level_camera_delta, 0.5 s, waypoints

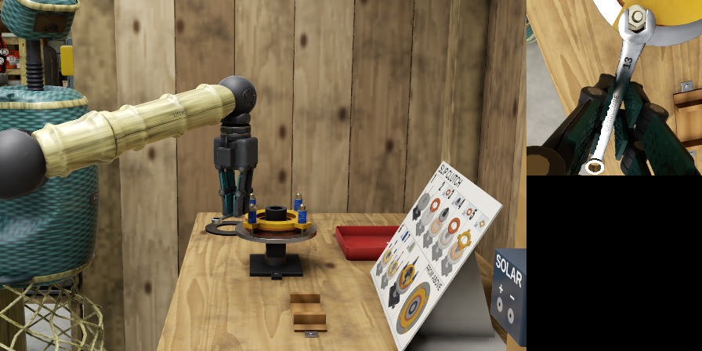R -54 336 1397, 1 100 -1, 88 -1 -47, 13. Base. Camera 512, 0 19 98, 100 -1 0

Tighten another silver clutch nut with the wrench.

R470499533501572500487
